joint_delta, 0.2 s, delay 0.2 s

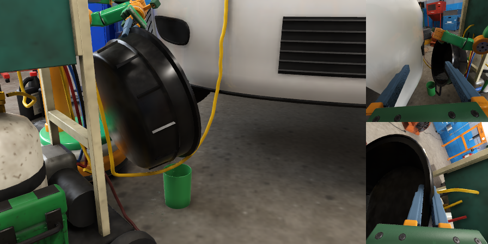R joints 17 -4 -12 91 -70 -101 -160, 376 -329 637, 12 -91 -39, -53 -39 75, 14. L joints -66 20 41 140 126 -59 91, 231 137 716, 61 -77 -18, -79 -62 1, 80. Torso joints 529. Camera 704 -1255 720, -16 93 -34, 99 17 0

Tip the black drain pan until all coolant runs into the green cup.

R499499498502496499500486 L500499500499501498498500
